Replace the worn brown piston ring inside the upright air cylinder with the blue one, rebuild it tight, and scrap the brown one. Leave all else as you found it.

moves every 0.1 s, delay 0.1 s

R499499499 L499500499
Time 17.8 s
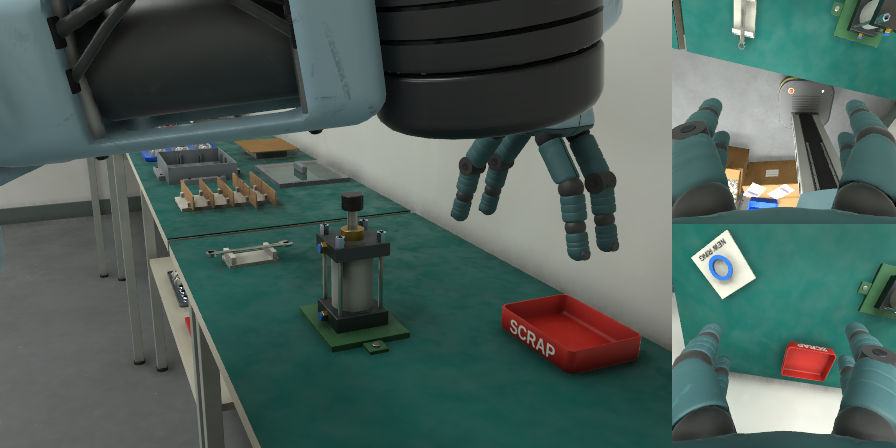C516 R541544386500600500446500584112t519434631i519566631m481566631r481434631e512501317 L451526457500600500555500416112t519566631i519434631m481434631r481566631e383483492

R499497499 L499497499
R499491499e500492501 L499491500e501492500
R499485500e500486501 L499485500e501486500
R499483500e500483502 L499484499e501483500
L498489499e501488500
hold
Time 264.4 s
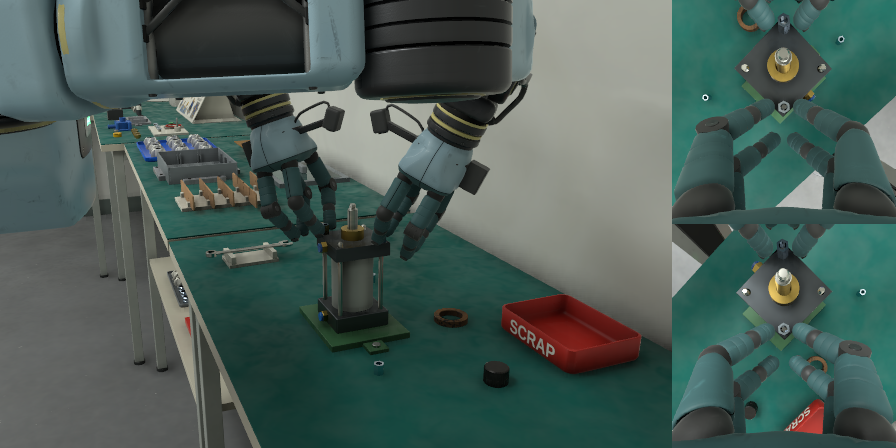C516 R517562430460591513532500595016t518484631i519516631m481513630r481487630e512502351 L491562441534593488468500405017t519516631i519483631m481489628r481511628e446477510

R495499514500426500500r500502501e490501570 L502499485500425499500r500501503
R494499511500439499500r500503501e489499553 L502499487500438499500m500501502
R495499507500463499500t500504500i500496500m500497500r500503500 Lt500496500i500504500m500502501r500497501
R499500500500497499500t500506497i500491496m500490496r500510496 L498500499500497499500t500498499i500504498m500503499r500495498
R502500494500531499500t500515493i500477488m500477488r500523488 L496500506500531500500t500489495i500518492m500517492r500482491
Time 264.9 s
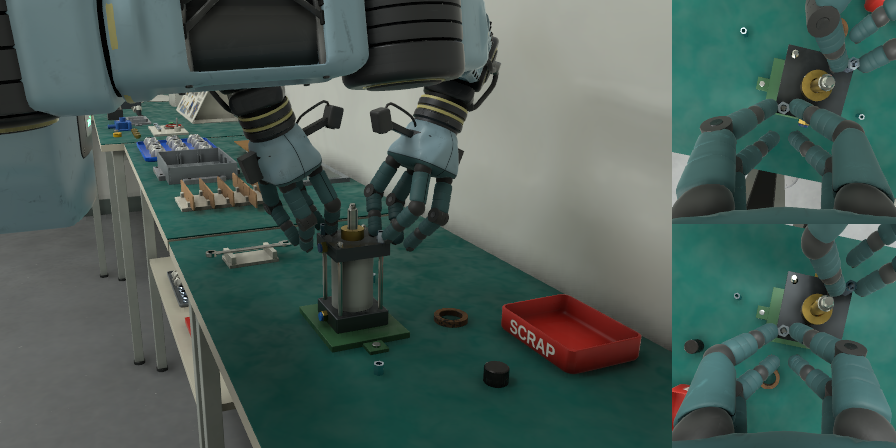C516 R516562434464590476443499582009t518488631i519512631m481512631r481488631e509503376 L492562436530593521557500418009t519512631i519487631m481488631r481512631e458474489

R503500489500556499500t500521488i500470481m500471481r500529481e510501454 L495500511500556500500t500482490i500528483m500527483r500473483
R502499486499569499500t500518490i500472483m500477485r500523485e509499440 L496499513500569500500t500482490i500528484m500524485r500476485
R500499485500574500500t500517491i500473484m500478486r500522486e505497432 L498499514500574499500t500482491i500526485
R497499485500575501500e498494427 L501499514499575500500
R494499486500575501500 L504499513499575500500i500527484
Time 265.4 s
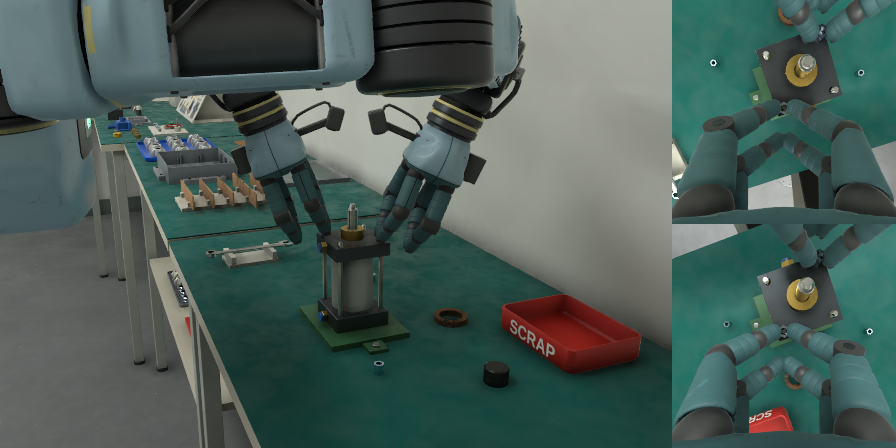C516 R517562431459591503508500600004t518490629i519510630m481505628r481495628e512502358 L491562439536593497491500400004t519510629i519490630m481494628r481505628e449475505

R491499487500575501500 L508499512499574499500
R488499489501575501500 L510499510499574499500
R486499492501575500500e484482457 L512499508499575499500
R487499495501561501500e488483473 L511499505499562499500
R491499497502538501500e493488488 L507499502498539499500i500526485m500521487r500479487
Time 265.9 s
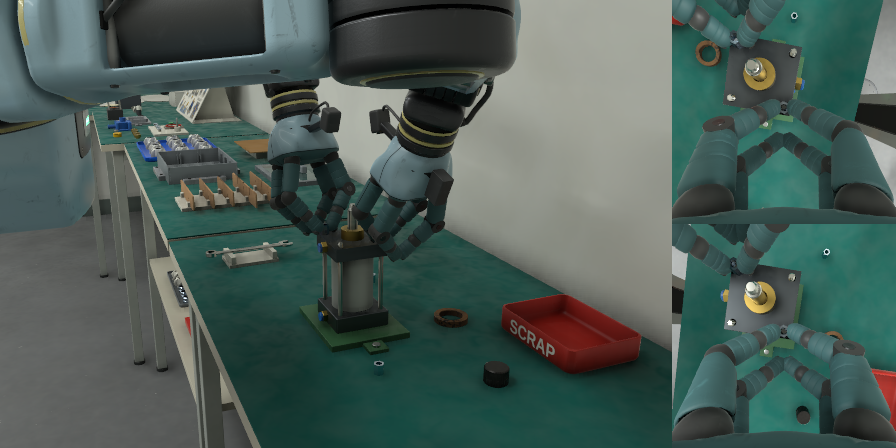C516 R514562427484591538592499540004t518490629i519510630m481505628r481495628e507498333 L494562443514593467409499459004t519510630i519490630m481494628r481505628e442486519

R496499499501516501500t500509496i500485493m500488494r500512494 L502499501499517499500t500491496i500514493m500511494r500489494
Rt500499500i500499500m500501500r500501500 L500499501500504499500t500499500i500499500m500501500r500499500
R501499500500487500500t500498500i500502500m500502500r500498500 L497499500501487499500t500502500i500498500m500498500r500502500
R506499501500464500500t500496500i500504500m500504500r500496500 L492499498501463499500t500504500i500496500m500496500r500504500
R510500504500443500500 L489499496501442500500
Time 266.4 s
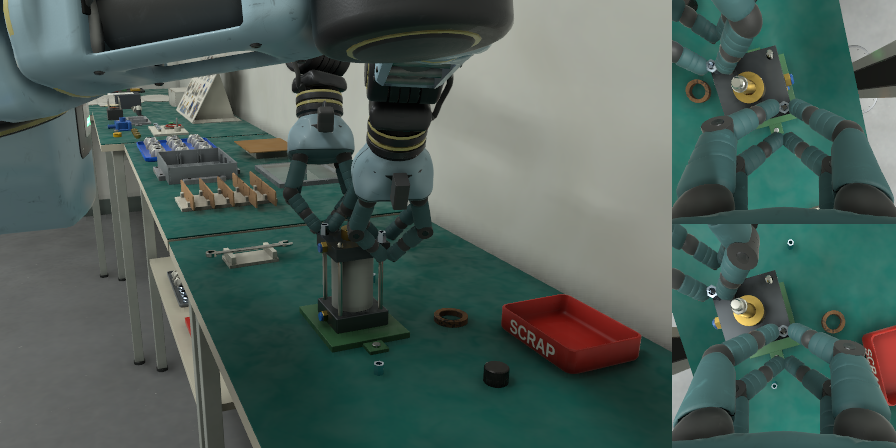C516 R513562427495591542599500511008t518488630i519512630m481507629r481493629e506495330 L495562444504593463401499489008t519512630i519488630m481493629r481506629e443490519

R511500507500431500500 L487499493500431500500e496462487
R509499510501426501500m500503500r500497500 L488499490499428500500e507461475
R507499512501425501500i500501500r500497500 L490499488499426499500r500501500
R504499514501425501500i500502500m500504501r500496501 L492499486499425499500t500501500i500499500m500497501r500504501
R501499515501426500500t500498501i500502501m500505502r500495502e502505575 L496500486499425499500t500502501i500498501m500495502r500506502
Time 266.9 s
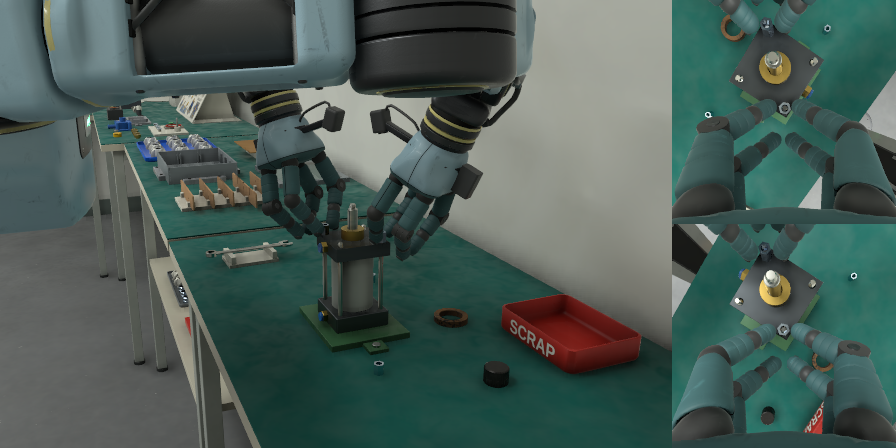C516 R517562429464591521551501586013t518485630i519514630m481511629r481489629e511501346 L492562442531593481448500414013t519515630i519485630m481490628r481509628e443477513

R498499515501426499500t500502501i500497501m500500502r500500502e495500572 L499499485499425499500t500498501i500502501m500500503r500501503
R495499514500426499500i500497501e490499569 L502499486500425499500m500501502r500500502e533497442
R495499511500439499500t500503501i500496500m500497501r500503501e489499553 L502499488500438499500t500496500i500504500m500503501r500498501e524500452
R496499507500462499500t500504500i500496500m500497500r500503500 L501500492t500496500i500504500r500498500
R499500500500496499500t500503499i500495498m500496498r500504498 L498500498500497499500t500495498i500508497m500509496r500491497
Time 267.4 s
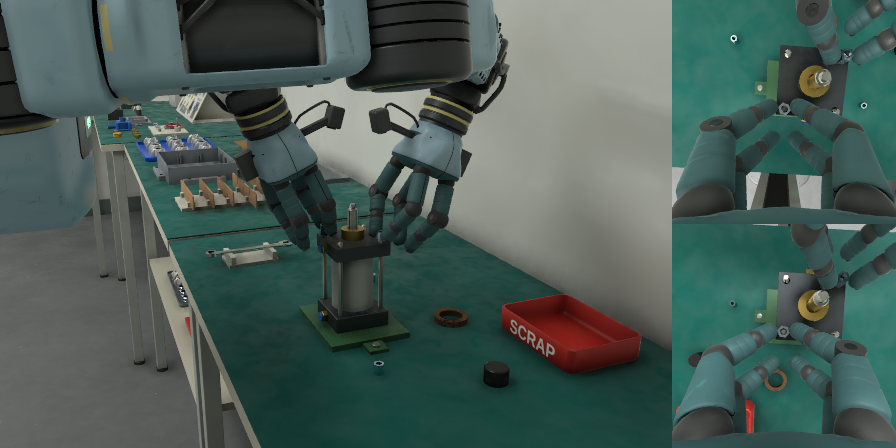C516 R516562434462590480452499588010t518487631i519513631m481512631r481488631e510503374 L492562437532593518548500412010t519513631i519487631m481488631r481512631e456473491

R502500494500531499500t500511495i500482492m500483492r500517492 L496500505500531500500t500488494i500519491m500519490r500481491
R503500489499556499500t500518491i500472484m500474485r500526485e509501453 L495500511500556500500t500484492i500525486m500525486r500476486
R502499486499569499500m500477486r500523486e509499440 L496499513500569500500t500488494i500520490m500516491r500484491
R500499485500574500500m500479488r500521488e505496432 L498499514500573500500t500487494i500521489m500518490r500482490
R497499485500575500500t501516492i500475485m500480488r500520488e498494426 L501499514500575500500r500483490
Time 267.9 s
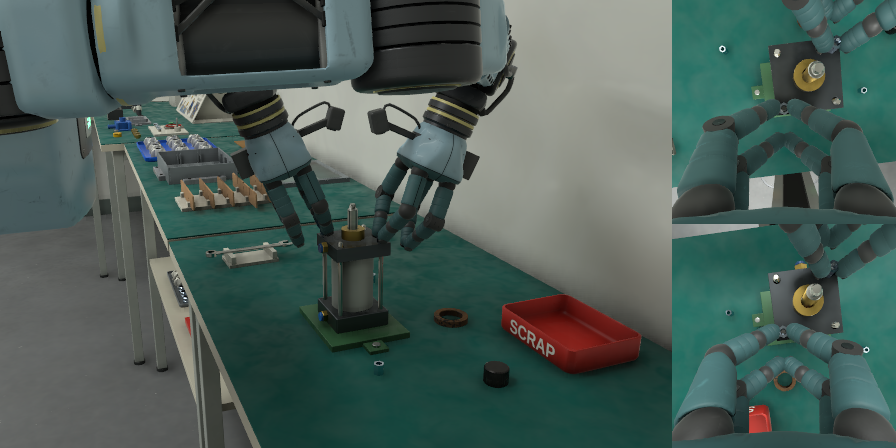C516 R517562432459591494487500599004t518489630i519510630m481505628r481495628e512503365 L491562438536593504513500401004t519510630i519490630m481495629r481506629e452473500

R494499485501575501500t501515493i500476486m500481489r500519489e493493430 L504499513499575500500i500520490m500517491r500483491
R491499487500575501500i500476487m500482489e487488434 L507499512499574499500
R488499489501575501500t500514494i500478488m500483491r500517491 L510499510499574499500t499488494m500516491r500484491
R486499492501575501500 L512499508499575499500
R487499495501562501500 L511499505499562499500
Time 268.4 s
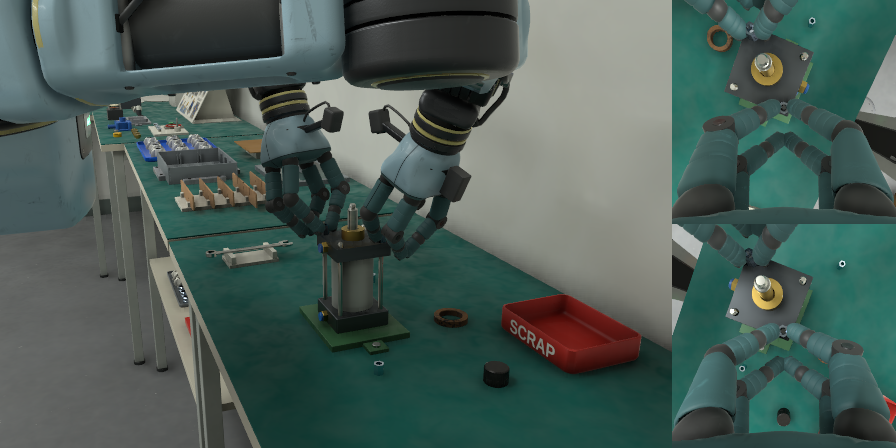C516 R515562428476591533581500559004t519489630i519510630m481505628r481495628e509498337 L493562443521593471419499441004t519510630i519490630m481495629r481506629e441482517

R491499497501538501500t500513494 L506499503498539499500
Rt500507497i500488495m500491496r500509496 L502499501499517499500t500493498i500510496m500508496r500492496
R497499500501504500500t501500500i500499500m500500499r500500499 L500499501500504499500t500499500i500499500m500501500r500500501
Rt500498500i500502500m500502500r500498500 Lt500502500i500498500m500498500r500502500
R498499501500499500500t500496500i500503499m500504500r500496500 Lt500503499i500496500m500496500r500504500
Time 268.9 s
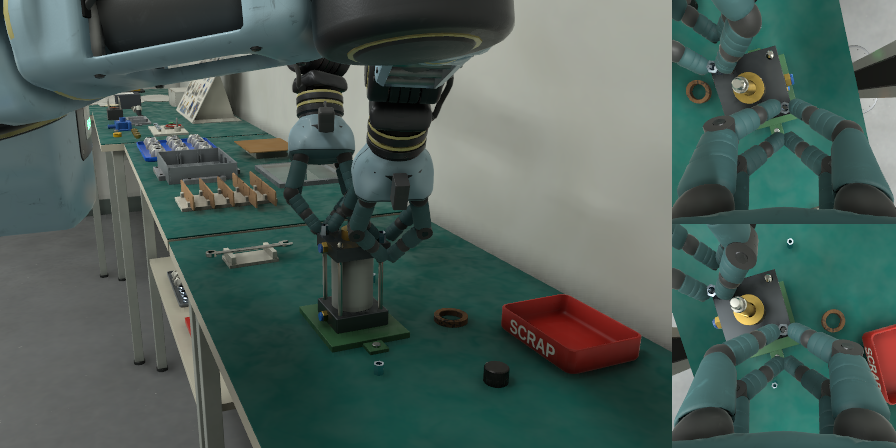C516 R513562426497591542600500508006t518489630i519511631m481506629r481494629e506495329 L495562444503593463400499491006t519512631i519489630m481494629r481507629e444490519

R499500500t500496500i500503499m500504500r500496500 Lt500504499i500496499m500496499r500504499
R499500500 Li500497500m500497500
Rt500499500i500502500m500503500r500497500 Li500498500m500495500r500505500
Rt500499500i500502500m500505501r500495501 Lt500501501i500498501m500494501r500505501
Rm500506502r500495502 Lt500501501i500498501m500494502r500505502
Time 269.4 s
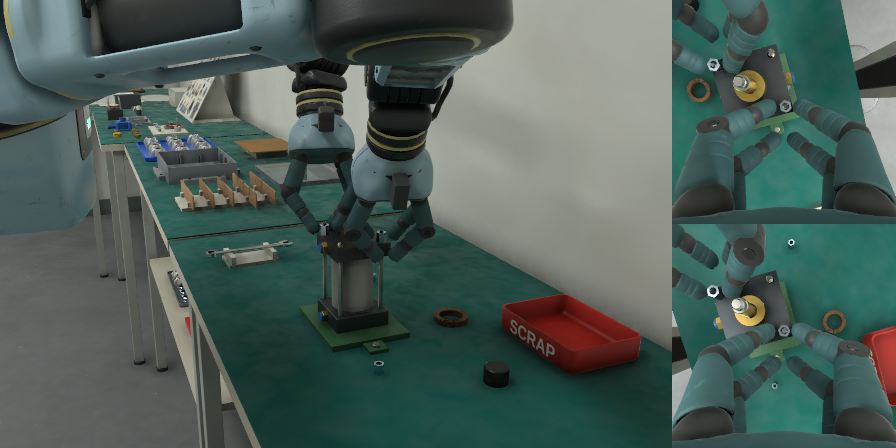C516 R513562427496591542600500509015t518484630i519515631m481511629r481489629e506495329 L495562444503593463400500491015t519516630i519485630m481490629r481512629e444490519

R500499500500496500500t500503501i500496500m500499502r500501502 L498500499500496500500t500501501i500498501m500495502r500504502
R505499501500476500500m500498501r500502501 L494500498500476500500r500503501
R508499502500456500500t500504501m500496501r500504501 L489499496500454499500i500498500e489473499
R507499503501459500500t500501500i500499500m500499500r500501500 L486499494500437499500e492461490
Rt500507497i500490496m500489496r500511496 L486499491499429500500t500495500i500504500m500505500r500495500
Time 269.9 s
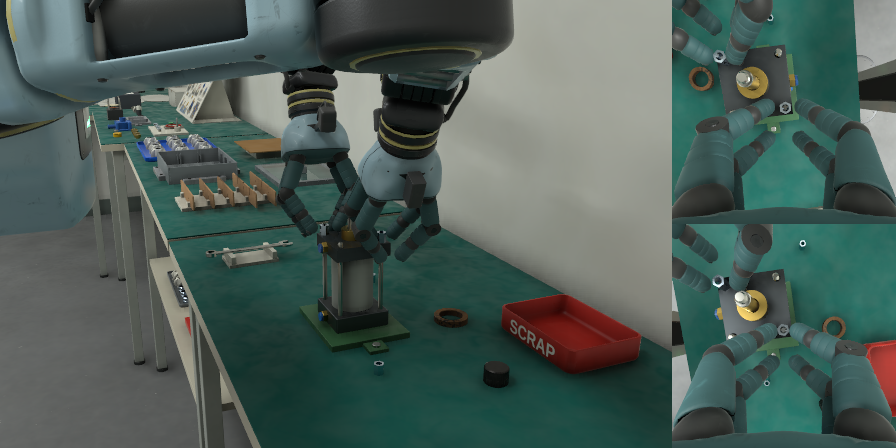C516 R514562427487591540595500530010t518487631i519513631m481512631r481488631e507497331 L494562444511593465405500469018t519517631i519483631m481483631r481517631e442487519

Rt500515493i500478490m500478489r500522489 L488499489499427500500i500504500r500495500
R499499499500501500500t500516492i500476488m500477487r500523487 L491499487499430500500t500495500m500505500
R496499498500516500500t500509496i500486494m500489495r500511495 L495499490499449499500t500496500i500504500m500504500r500496500
R494499497500530500500t500506498i500491496m500494497r500506497e494490488 Lt500499500i500501500m500501500r500499500
R491499497500541500500t500507497i500489495m500492496r500508496e492485485 Lt500495498i500509497m500509497r500491497
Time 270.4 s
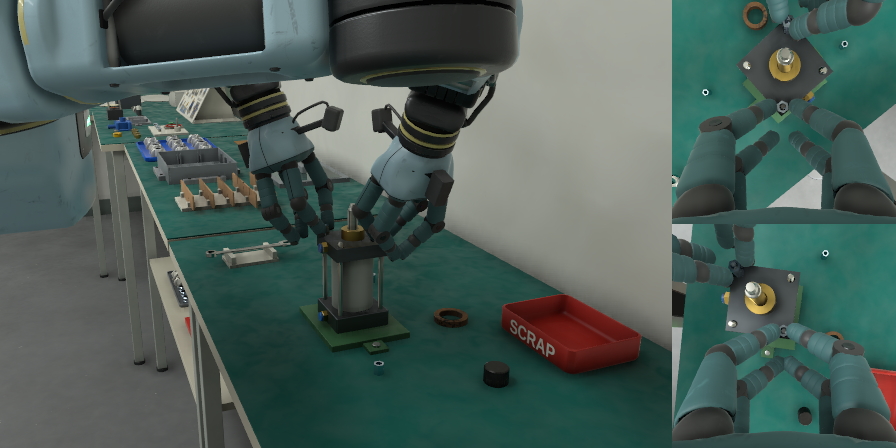C516 R515562427480591538589500546004t518490630i519510630m481505629r481495629e508498333 L491562440535593489470500404009t519512631i519486631m481488631r481512631e446473508

R490499498500543500500t500509497i500487494m500490495r500510495 L498499501500501500500t500490495i500517492m500516492r500483492
R492499499500531500500t500507498i500489496m500493497r500507497 L500500504500516500500t500487493i500521489m500520489r500480489e492502510
Rt501504499i500493498m500496499r500504499 L501499506500530500500t500489495i500519491m500514492r500486492e486505519
R498499501500504500500t500501499i500498499m500499499r500501499 L502499508500541500500i500519491m500514493r500486493e483510524
Rt500499500i500501500m500501500r500499500 L503499508499543500500t499488495i500521490m500516492r500484492e485514524
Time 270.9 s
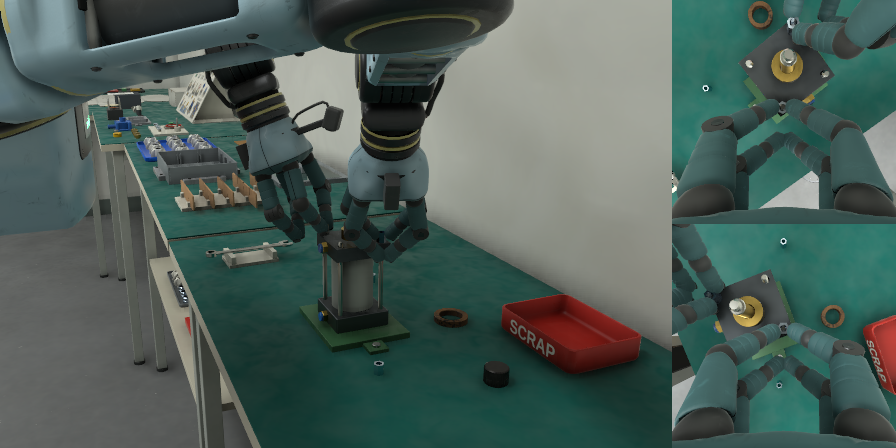C516 R512562426500591542600500499005t518489631i519511631m481506629r481494629e505493329 L491562440535593487465500406004t519509629i519488630m481495629r481506628e445473509

Rt500497500i500503500m500503500r500497500 L502499505499531499500
Rt500495500i500505500m500505500r500495500 Lt500491496i500516493m500512494r500488494
L500499501500505499500t500497499i500505498m500504498r500496498
Ri500502500m500504500r500496500 L499499500500500500500t500501500i500499500m500499500r500501500
Ri500501500m500505501r500495501 Lt500503500i500496500m500497500r500503500
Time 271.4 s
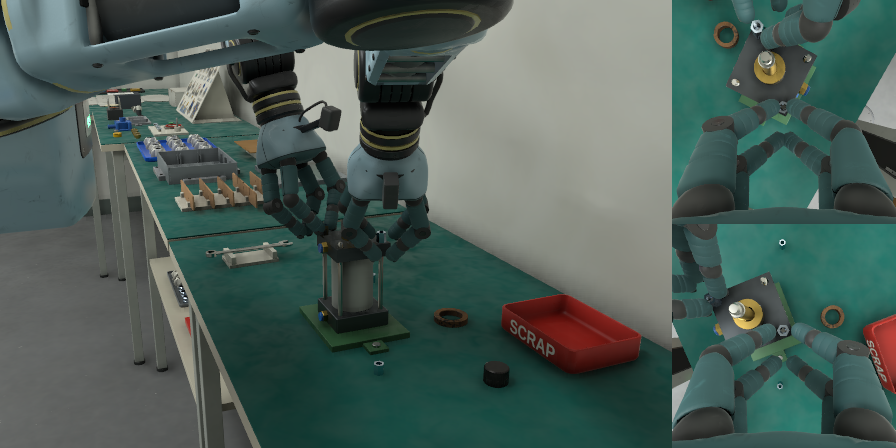C516 R512562427500591542600500499015t518484630i519515631m481511629r481489630e505493329 L492562442528593474432500427005t519510630i519488630m481494629r481506629e441477515

Rt501499500i500501500m500505501r500495501 Lt500504500i500495500m500495500r500505500
Rr500495501 Lt500506500i500494500m500492501r500508501
Ri500501500m500503501 Li500497500m500492501r500508501
Rt500499501i500501500 Lm500493501r500506501
Lm500496501r500504501
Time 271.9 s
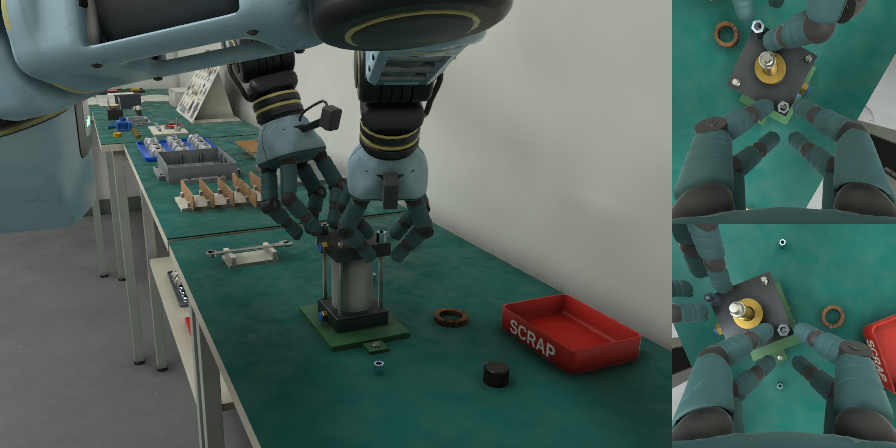C516 R512562427500591542600500499018t519483630i519517631m481516630r481483630e505493329 L492562442528593474433500426018t519516630i519482631m481487630r481514630e441477515

R499498500500497500500 L498500498501488500500
R500495500500493500500m500501500 L495500494501466500500m500498501
R504490499500485499500 L494500490501446500500t499501501
R509485498500474499500 L495499487501435499500
R511484495499462498500 L498499486500431499500t500496500i500504500m500505500r500496500e531487448
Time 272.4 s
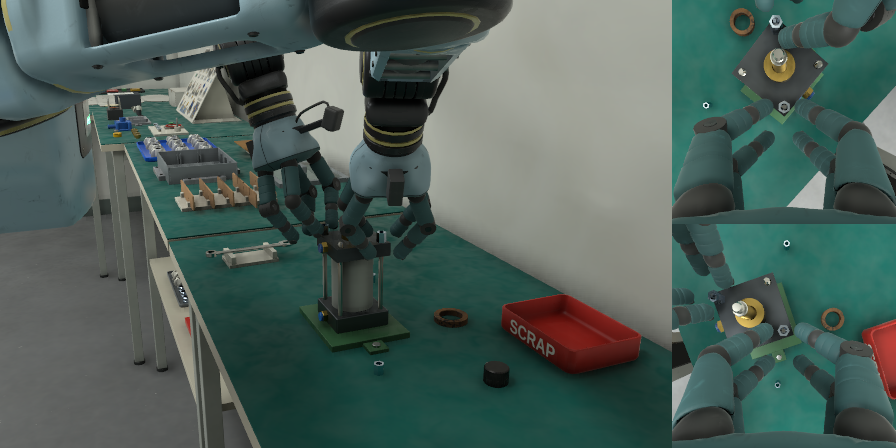C516 R513561427497591542600500506019t518482631i519518631m481517631r481483631e505493329 L491562441533593485457500410019t519518631i519482631m481482631r481517631e444474510

R511486492498451496500 L501499486500430499500t500495500e531492444
R504491488496445492500t500499499i500501500m500501500r500498500 L501500488500442499500t500495500m500505500
R495495484495441488500 L500500493500464499500t500495500i500504500m500505500r500496500
R486499480494440485500t500499500i500501500m500501500e503497510 L498500500500496499500r500496500
R481500478493440483500i500501500e501493506 L496500507500528500500t500498499i500504499m500505498r500496499
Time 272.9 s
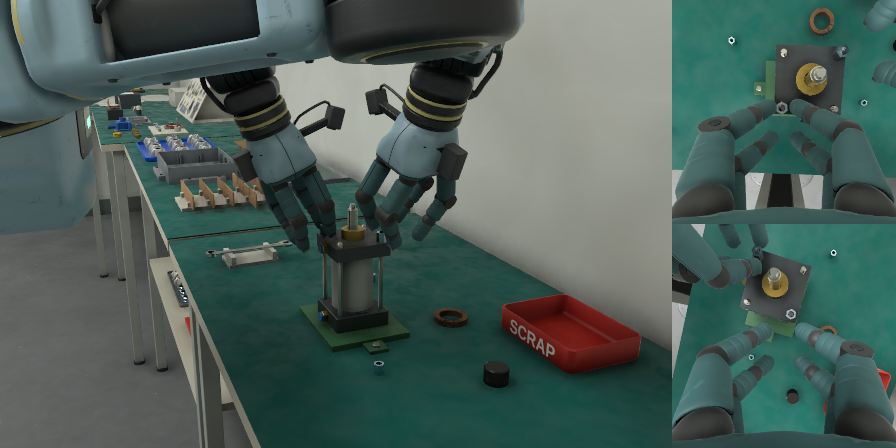C516 R516556422480593530574495567020t518482631i519518631m481518631r481482631e507495333 L491562437533593516541501409011t519512631i519485631m481488631r481513631e455470490

R479502477493441481500e500492505 L496500511500551500500t500493496i500513494m500513493r500488494
R478503477492441481500e499491501 L497500513499563500500t500490495i500517492m500516492r500485492
R480507477493446482500e498493499 L500499513499566500500t500489494i500518491m500515492r500485492
R483514478494453485500 L502499513499567500500t500485493i500522489m500518490r500482490
R487524481495465489500 L505499512500567499500t500484491i500524487m500519488r500480488
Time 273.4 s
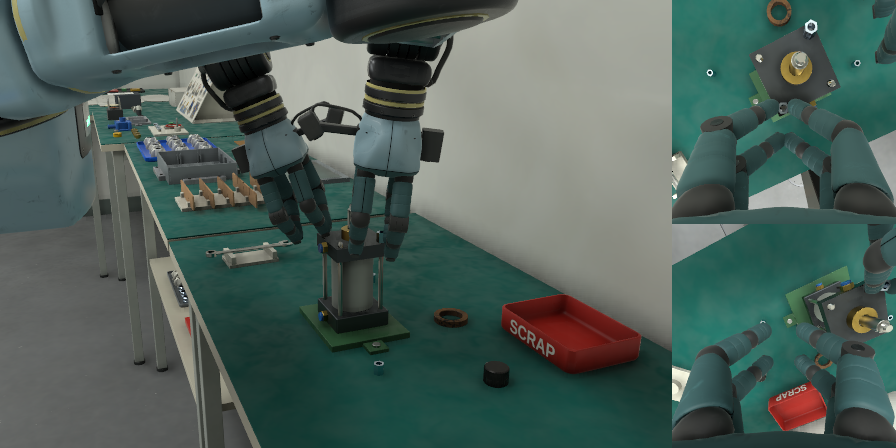C516 R508557412490599506497493600022t518481631i519519631m481519631r481481631e507492333 L491562440536593493480500402006t519510630i519488630m481495628r481506628e447472505

R492536484497478493500 L507499510499567499500t500482491i500525486m500521487r500479487
R496543487498489496500 L507499508499556499500
R499548489 L505499504499535499500t499483492i500525486r500479487
R500543490 Lt499491496i500513494m500511494r500489494
R500533493 L500499500500504499500t500499500i500499500m500499500r500499500
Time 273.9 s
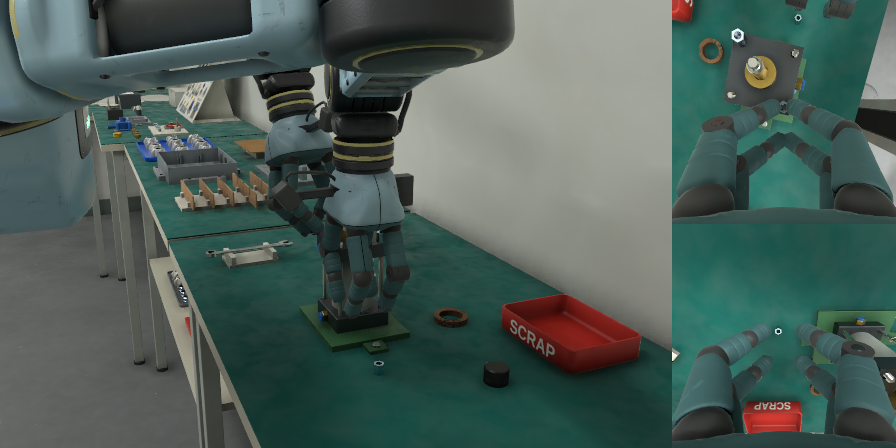C516 R505572406500600500465500594022t518481631i519519631m481519631r481481631e507497332 L493562443519593468414500449004t519510630i519490629m481496628r481506628e441482518

R499521495 Lt500502499i500497500m500498500r500502500
L499499500500499500500t500503499i500496500m500496500r500504500
Lt500503500i500497500r500504500
Lt500502500
Li500499500
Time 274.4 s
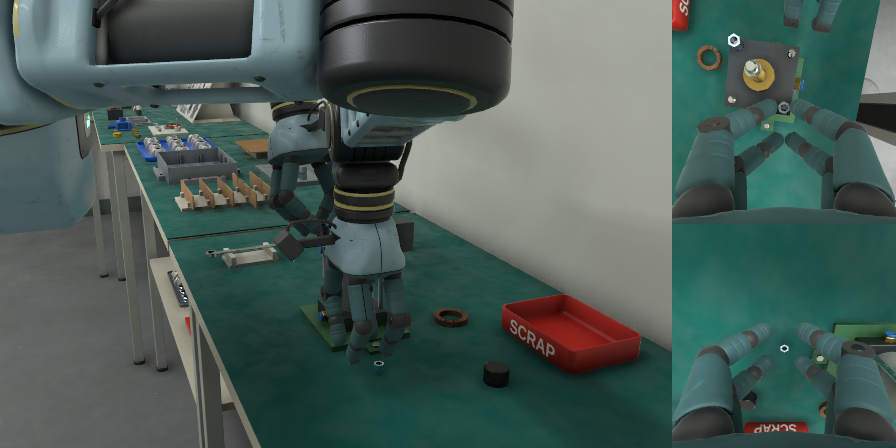C516 R506581404500600500465500594022t518481631i519519631m481519631r481481631e507501331 L493562443518593467412500452011t519513629i519486630m481492628r481510628e441483518

Lt500502500i500499500m500494501r500504501
R500500500 L498500499501496500500t499503501i500498501m500493502r500505502
R500503500500499500500 L495500497501477500500m500493502r500505502
R500508500500498500500 L492500494501455500500t499502501i500498501m500495502r500504502e505470479
R499514499e502503504 L490499490500439500500r500503501e512465467
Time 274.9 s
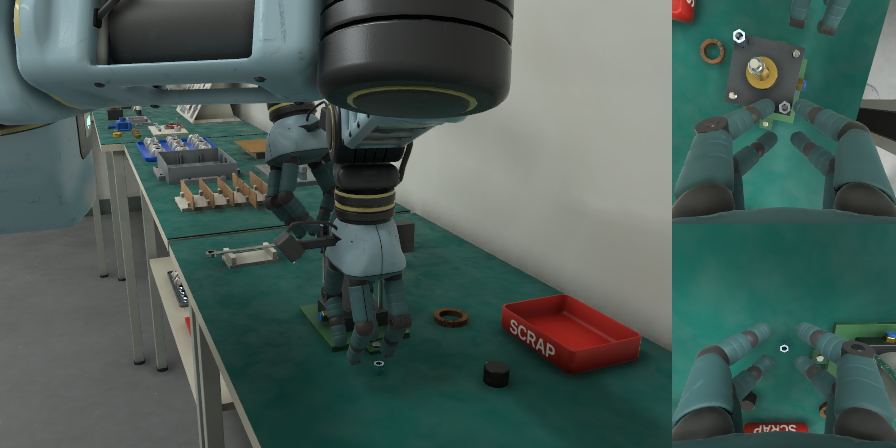C516 R506582404500600500464500593022t518481631i519519631m481519631r481481631e507501331 L493562443522593471420500441017t519517630i519483631m481485630r481515630e441481518

R499518499500498500500 L491499488500432499500t500496501i500504501m500503501r500496501e520469458
R499516499 L494499487500430499500i500504500e527478452
R499512500t500505500i500495500m500495500r500504500 L497499487500432499500t500495500i500505500m500505500r500495500e530486450
R499507500 L499499490499451499500t500499499i500502499m500501499r500498499e522493463
Rt500505500i500495500m500495500 L499500495t500493497i500510496m500509496r500490496
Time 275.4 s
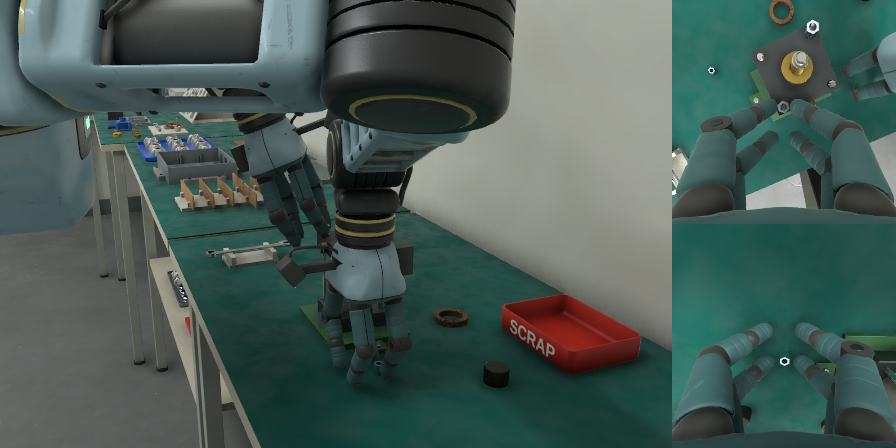C516 R506588403499600500462500593018t518483631i519517631m481517631r481482631e508503333 L491562439537593501501501400010t518513631i519487631m481487631r481512631e449470501

Rt500505500i500495500m500495500r500504500 Lt500487494i500519491m500518491r500481491
Rt500504500i500495500m500496500r500504500 L498500501500501500500t500482491i500529484m500527485r500473484
Rt500503500 L498499503500516500500t500481490i500531482m500525485r500475484
R499499500t500501500i500499500m500499500 L498499506500531500500t500482491i500529483m500523486r500477485
Rt500503498i500496498m500495498r500504498 L499499508500541500500t500483491i500527484m500521487r500478486
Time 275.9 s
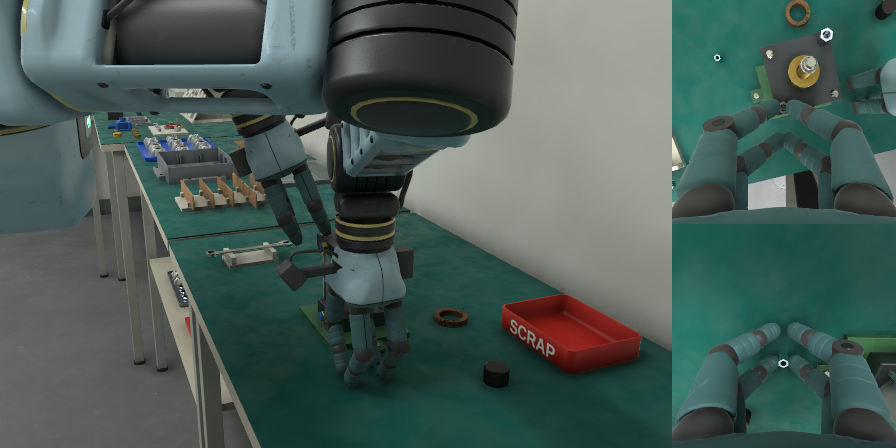C516 R506588403499600500462500593005t518489631i519511631m481512631r481487631e508503333 L491562439537593503506501400004t518509629i519489630m481495628r481505628e451469497

Rt500501500i500499500m500498500r500503500 L500499509500543499500t500484492i500527485m500520488r500479487e480507532
Rr500504500 L500499506500531499500t500485493i500526486m500519489r500480488
Rt500499501i500501501r500504501 Lt500488494i500520490m500515492r500485491
L499499501500505500500t500496498i500507497m500505497r500495497
Rm500497499r500504500 L499499500500500500500t499501500i500499500m500499500r500501500
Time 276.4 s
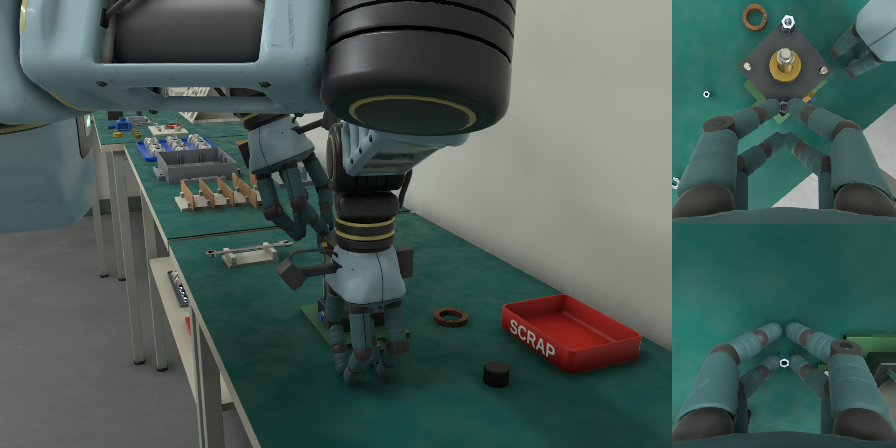C516 R506588404500600500462500593003t518490631i519510631m481512632r481489632e508503333 L491562441535593487462501407005t519510630i519489630m481494628r481505628e445471508

Rm500496499 Lt499502500i500497500m500497500r500503500
Rr500504499 L499500500500499500500t499504500i500495500m500496500r500504500
Rm500495498r500504498 L499500500
Li500498500
Lt500502500i500499500m500495501r500506501
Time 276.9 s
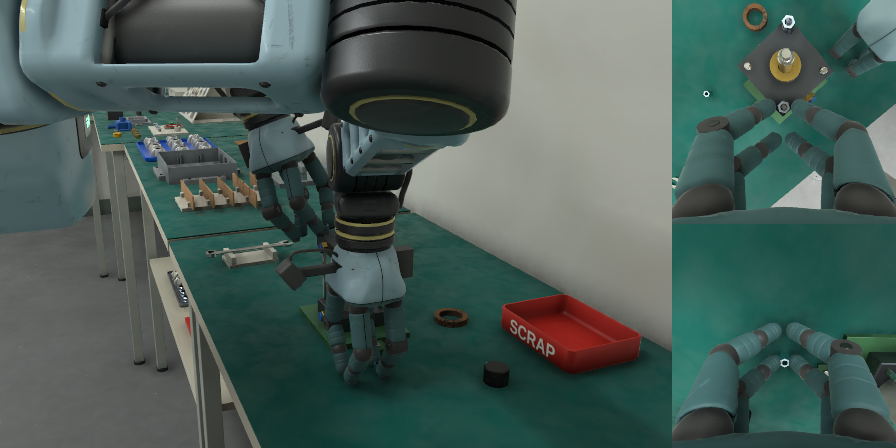C516 R506588403500600500462500593004t518490631i519510631m481512632r481489632e508503333 L491562441535593487463501407014t518515630i519484630m481490628r481509629e445471508

Rm500494498r500504498 Lt500502501i500499501m500494502r500507502
R499497500 L498499498500490500500t500502501i500498501
R499492500 L497499494499472500500t500502501m500496502r500504502
R500480500501497499500m500494498r500505498 L497499491499456500500i500499500m500497501r500503501
R500466498501491500500 L499500489500447499500e524493458
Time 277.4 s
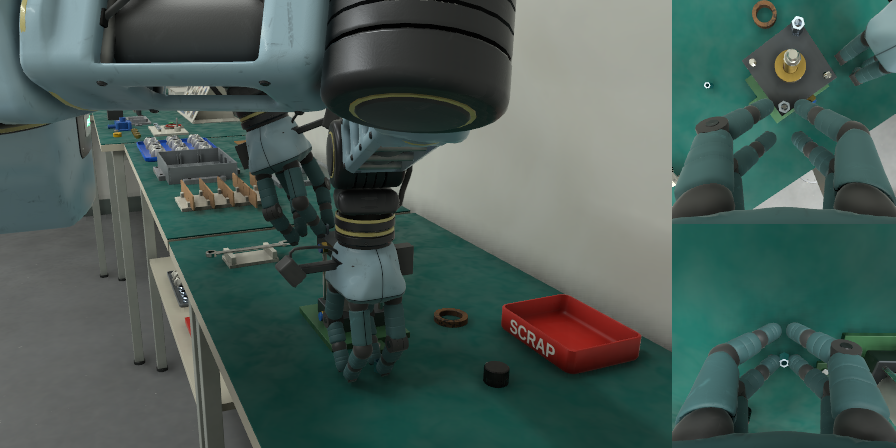C516 R506587404500600500462500593004t518490631i519510631m481511632r481489632e508503333 L491562440536593493480500402019t518517631i519483631m481484630r481516631e446471506

R501452498500483500500m500494497r500506497 L501499488500444499500e525495453
R501440497500475500500 L502499488500443499500e523498453
R502435502500476500500m500493497 L503500490500442500500t500495500i500505500m500504501r500495500e522503456
R500435508500486500500 L504500491500442500500e519506459
R499443514499499500500r500507498 L504500493500453500500t500494500i500505500m500504500r500495500
